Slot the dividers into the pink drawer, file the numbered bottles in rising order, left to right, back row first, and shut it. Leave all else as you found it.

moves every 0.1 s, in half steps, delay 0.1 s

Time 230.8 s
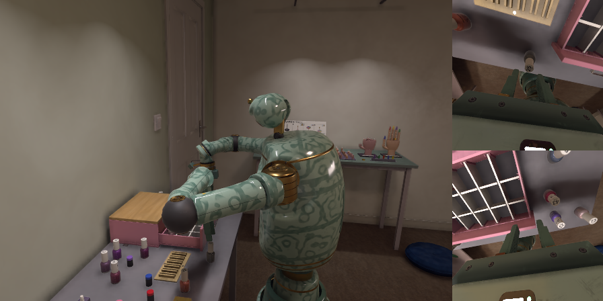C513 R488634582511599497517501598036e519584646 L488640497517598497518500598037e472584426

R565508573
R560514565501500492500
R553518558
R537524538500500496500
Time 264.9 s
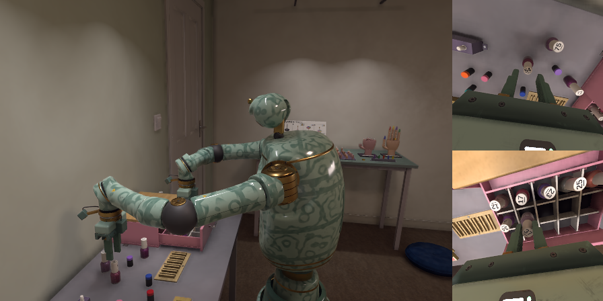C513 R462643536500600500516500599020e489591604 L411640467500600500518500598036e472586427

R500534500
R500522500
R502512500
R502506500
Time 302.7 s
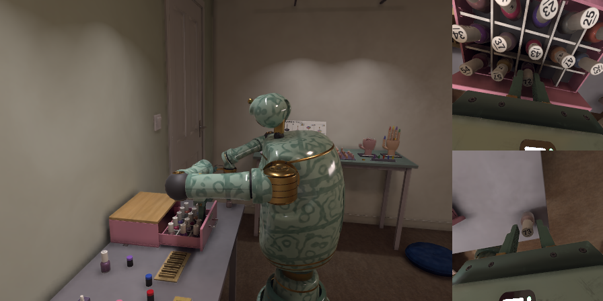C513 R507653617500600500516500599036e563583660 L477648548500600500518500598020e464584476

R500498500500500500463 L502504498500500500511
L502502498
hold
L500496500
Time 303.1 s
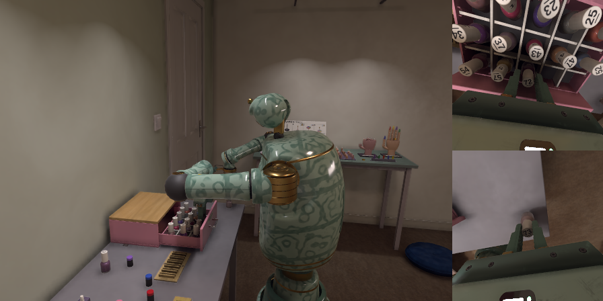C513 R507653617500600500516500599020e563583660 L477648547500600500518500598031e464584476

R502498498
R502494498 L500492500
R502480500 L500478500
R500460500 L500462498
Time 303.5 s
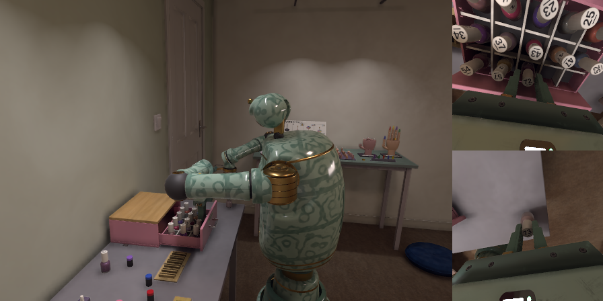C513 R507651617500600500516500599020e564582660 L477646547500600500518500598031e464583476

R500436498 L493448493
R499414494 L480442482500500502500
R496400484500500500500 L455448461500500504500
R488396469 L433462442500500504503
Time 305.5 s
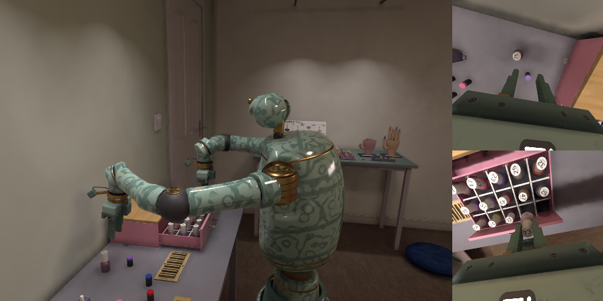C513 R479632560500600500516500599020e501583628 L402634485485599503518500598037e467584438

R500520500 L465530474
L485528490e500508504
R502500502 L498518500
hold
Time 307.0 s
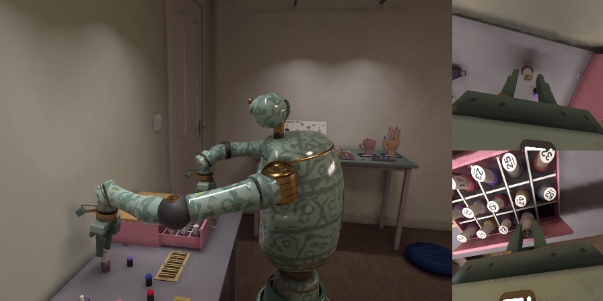C513 R479645560500600500516500599020e503593629 L397649481483599503518500598037e467591440

R502522500 L502514500
R500514500
hold
hold
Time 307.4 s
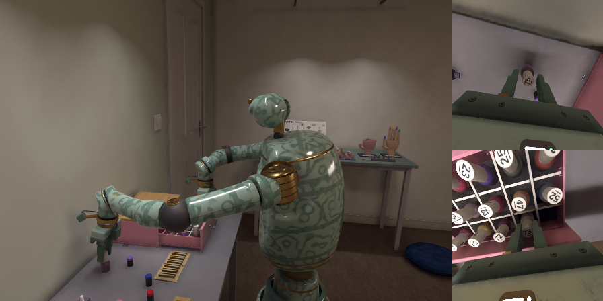C513 R479649560500600500516500599020e503597628 L397651481483598503518500598037e468592440

L500500500
hold
R502504500500500500511 L500498500500500500463
R502502500
hold
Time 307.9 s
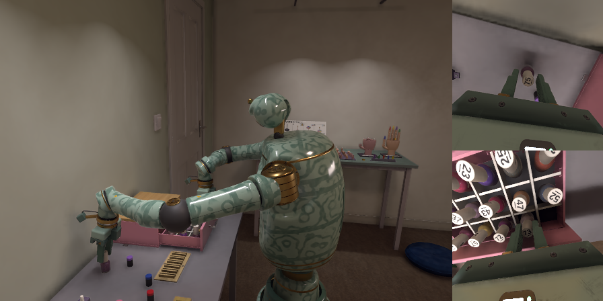C513 R480649560500600500516500599031e503597628 L397652481483599503518500598021e467592440

R500496500
R500496500
R500496500
R502492500 L500494500
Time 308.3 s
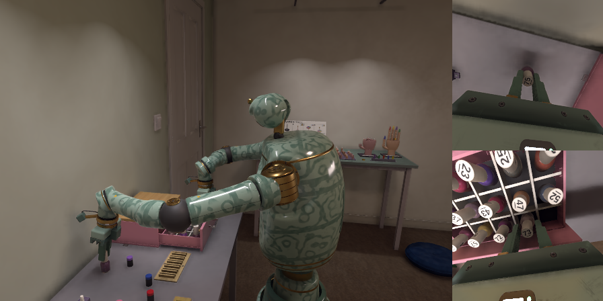C513 R479649560500600500516500599031e503597628 L397651481483599503518500598019e467592440

R502480500 L502480500
R502464500 L502462500
R502446504 L502438500
R503436512 L502416504
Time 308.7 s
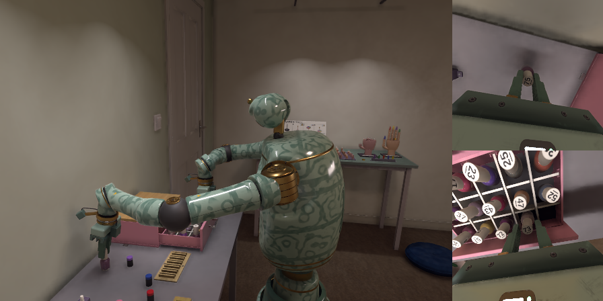C513 R479644560500600500516500599031e502591629 L397646481483598503518500598019e467589439

R503430538 L512402513
R502434566 L521398522
R502448588 L537406538e498446498
R502466600 L551422554
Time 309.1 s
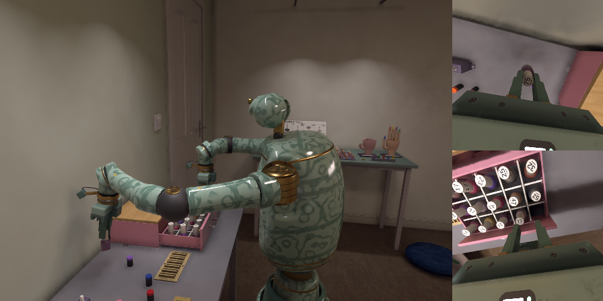C513 R480630570500600500516500599031e509582638 L400626484483598504518500598019e467579438

R502482604 L563444569
R503490606 L568462577
R503496608 L572478582
R501498609 L576488584
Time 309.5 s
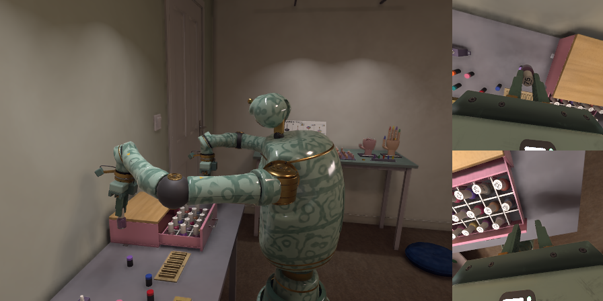C513 R480626592500600500516500599031e526581650 L413615499483598503518500598019e466572440

R502500598 L576496584
R502500586 L576498584
R501498562 L577500586500500500500
R501498540 L577500586
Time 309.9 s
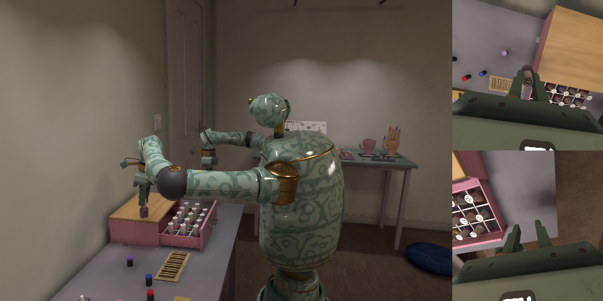C513 R480626611500600500516500599031e538582656 L429615516483598503518500598019e465569448

R500500518 L574500582
R501500506 L574500582
R500498500500500502500 L574498584
R502498500 L574498582
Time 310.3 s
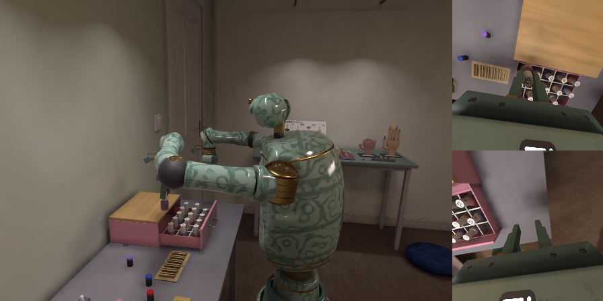C513 R480626615501600500516500599031e539582656 L445615533482598503518500598019e464565462

L574498582
L572500582
L572502580
L570506578
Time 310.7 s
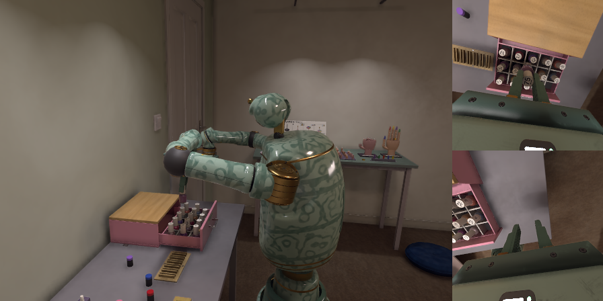C513 R481626615500600500516500599031e540582656 L460615551483598503518501598019e466561479

L567512575
L563520569
L555532560
L546544551
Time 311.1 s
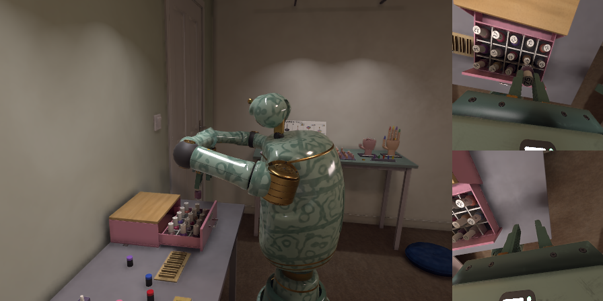C513 R481626615500600500516500599031e540582656 L474618566483598503518501598019e471562494

L535554538
L525558525
L513550510
L504536503
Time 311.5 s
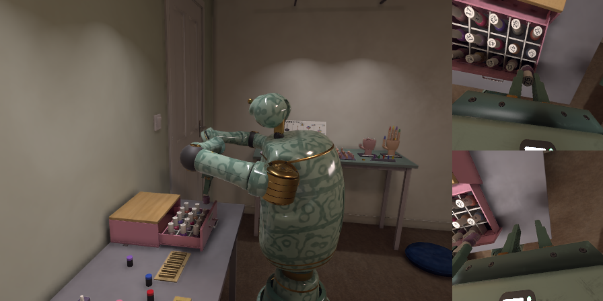C513 R481626615500600500516500599031e540582656 L481630573483599503518500598019e473569501

L500520500
hold
hold
hold
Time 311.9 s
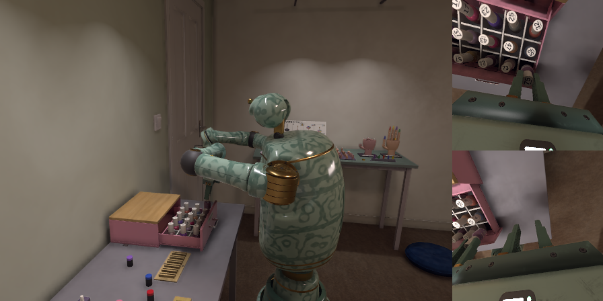C513 R481626615500600500516500599031e540582656 L481634573483598503518500598019e473571501

hold
L502514500
L502530500
L502546500
L502554500
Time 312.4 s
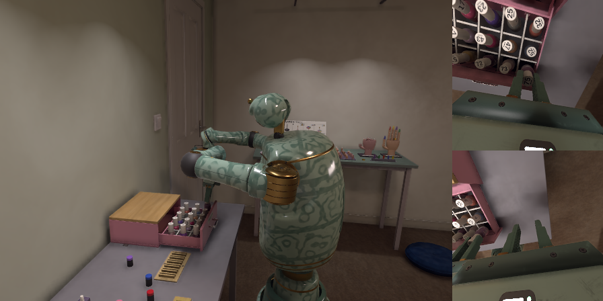C513 R481626615500600500516500599031e540582656 L481639573483598503518500598019e473575502

L502546500
L502534500
L502522500
L502514500
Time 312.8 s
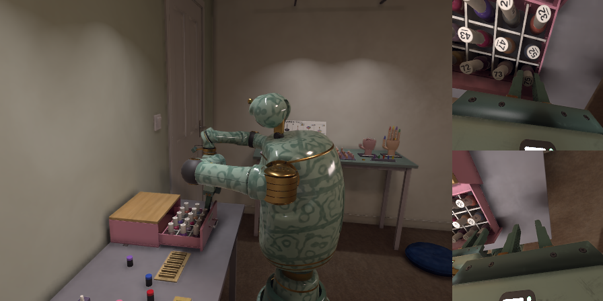C513 R481626615500600500516500599031e540582656 L481647574483598503518500598019e473580502

L500506498
hold
hold
hold
L500504498500498500512
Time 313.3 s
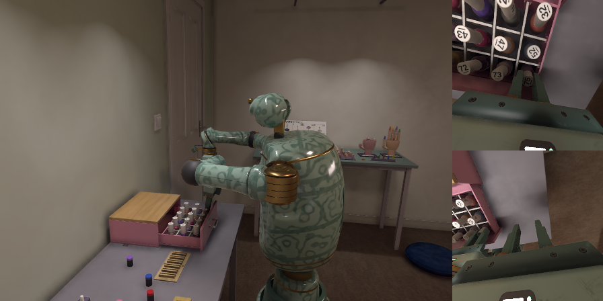C513 R481626615500600500516500599031e540582656 L481648573483599503518500598019e473581502

hold
L500500500
hold
hold
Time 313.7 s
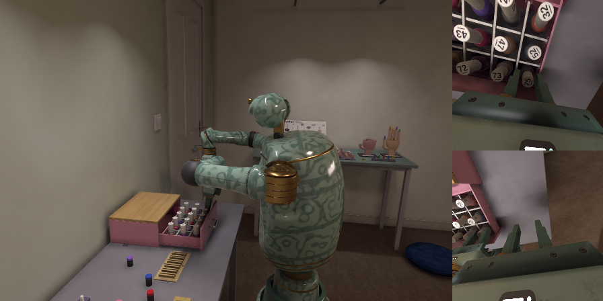C513 R481626615500600500516500599031e540582656 L481648573483599503517500598031e473581502

L500492500
L500478500
L502462498
L505448487
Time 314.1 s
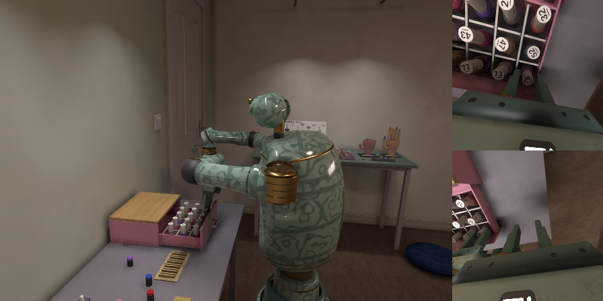C513 R481626615500600500516500599031e540582656 L481644573483598503517500599031e473578502

L511442473500500496500
L521452441497500490500
L532470414496500484500
L538490399496500480500
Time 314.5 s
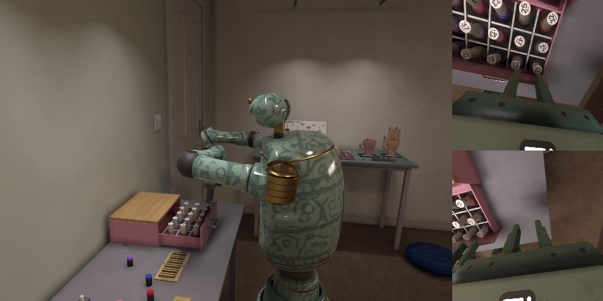C513 R481626615500600500516500599031e540582656 L485634562489599502517500598031e469571492

L539508401496500480500
L529534424496500484500
L520556449497500490500
L511556475
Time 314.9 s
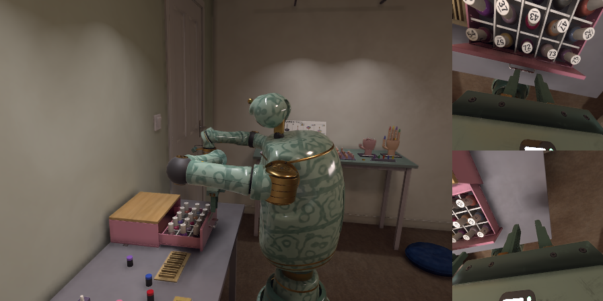C513 R481626615500600500516500599031e540582656 L490640546499600500518500598031e465575479

L505540491
L502522498
hold
hold
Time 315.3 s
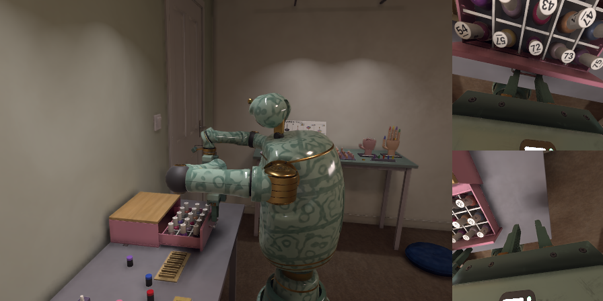C513 R481626615500600500516500599031e540582656 L491646545499600500518500598031e464579479

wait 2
L492498501
L482498502
L476500503
L472500503
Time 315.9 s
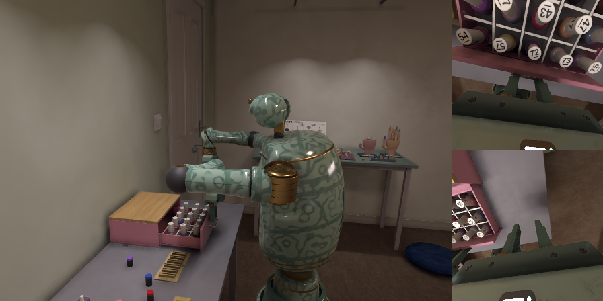C513 R481626615500600500516500599031e540582656 L488646546500600500518500598031e464579478

L451500508
L425500513
L411500515
L409500515
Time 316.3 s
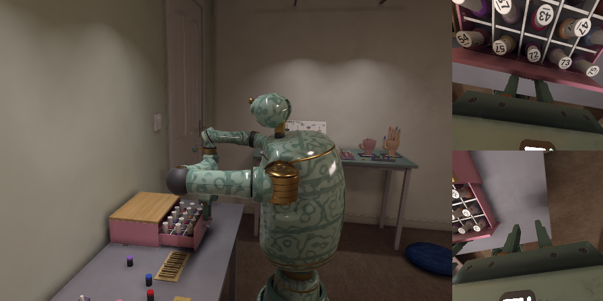C513 R481626615500600500516500599031e540582656 L478646547501600500518500598032e464580477

L411500515
L411500515
L411500515
L413500514
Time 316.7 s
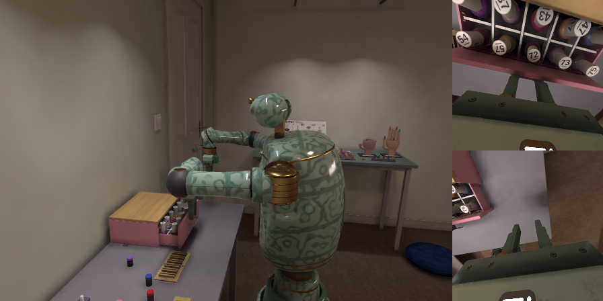C513 R481626615500600500516500599031e540582656 L463646550501600499518500598032e465582478

L427500511
L445500509
L457500507
L463500506
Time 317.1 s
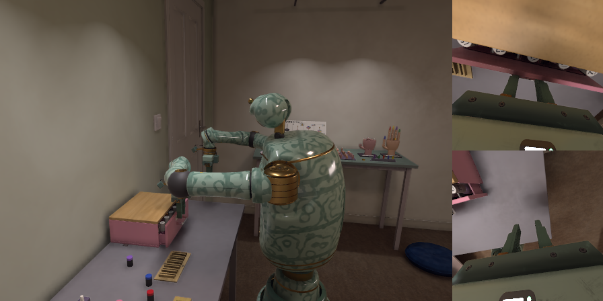C513 R481626615500600500516500599031e540582656 L452646552501600500518500598032e465584481

L468500506
L474500505
L478500503
L478500503
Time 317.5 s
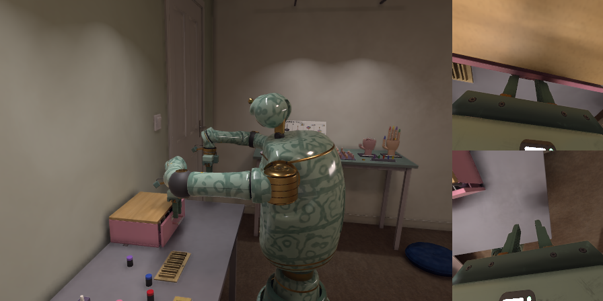C513 R481626615500600500516500599031e540582656 L449646553500600500518500598032e466584483

hold
hold
L488500501
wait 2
L484500502
L482500502
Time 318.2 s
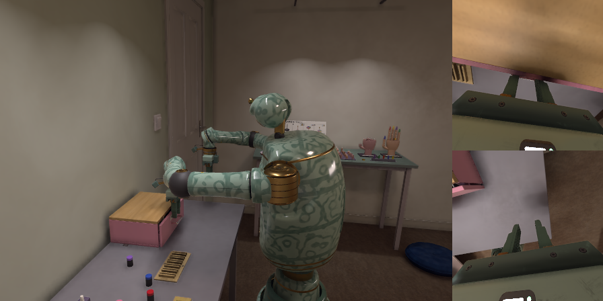C513 R481626615500600500516500599031e540582656 L448646553500600500518500598032e466584483

L482500502
L482500502
L480500502
L478500503
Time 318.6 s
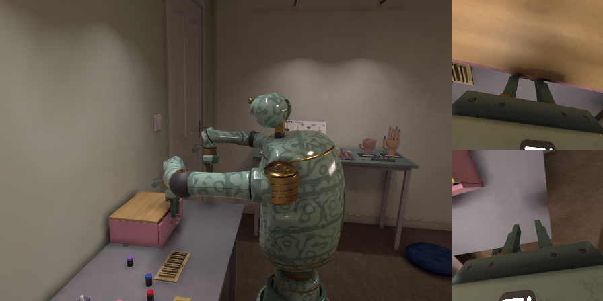C513 R481626615499600500516500599031e540582656 L447646553500600500518500598032e466585484

L474500503
L472500503
L496502502500500500500
L496502500
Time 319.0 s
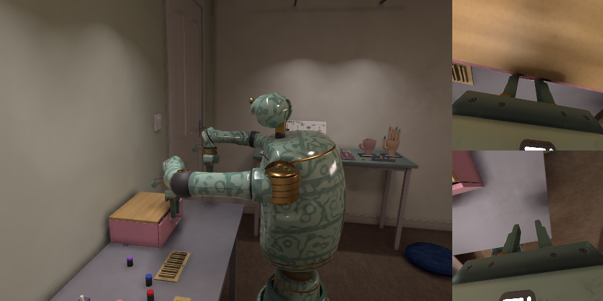C513 R481626615499600500516500599031e540582656 L447646553501600499518500598032e466585484

hold
hold
hold
hold
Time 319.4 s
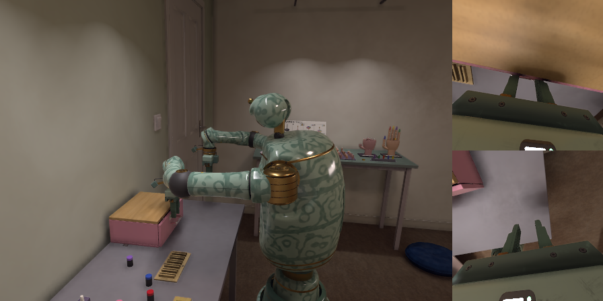C513 R481626615500600500516500599031e540582656 L447646553501600499518500598032e466585484

L508496497500500502500
R500500500500500500540 L524490495502500502523
R500498500500500500540 L543468493502500502500
R502498500500500500540 L553446492500500502530
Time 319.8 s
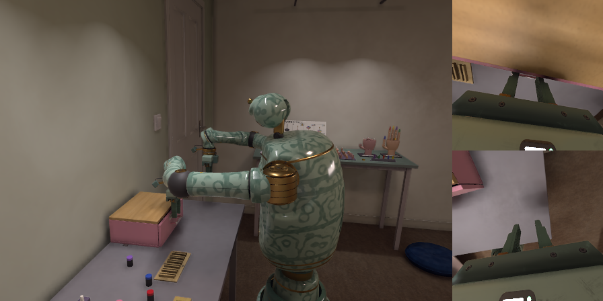C513 R480626615500600500516500599048e540582656 L450645552500600500518500598055e465582480

R502498500500500500540 L555432491
R502500500500500500538 L555430491500500498522
L553430490
L551434490498500498509
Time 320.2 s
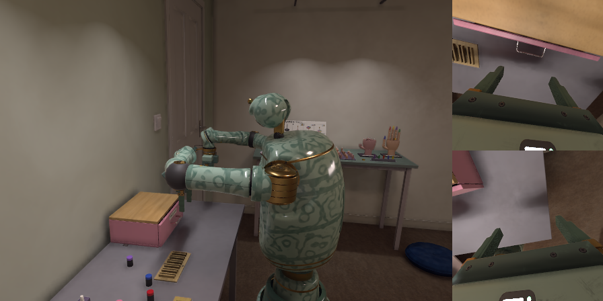C513 R481626615500600500516500599110e540582656 L462631551500600501518499598101e464572477

L539448493
L528466497
L514482498
hold
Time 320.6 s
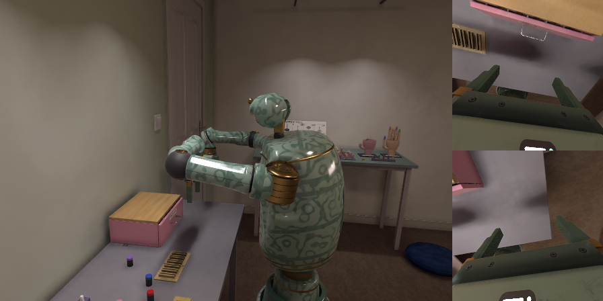C513 R481626615500600500516500599110e540582656 L469622549500600500518500598110e465565477

hold
hold
hold
hold
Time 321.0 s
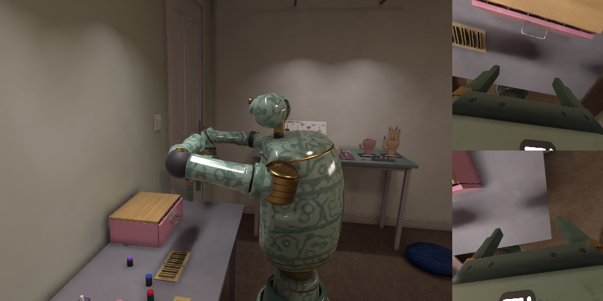C513 R481626615500600500516500599110e540582656 L469621549500600500518500598110e465565477

hold
hold
hold
hold
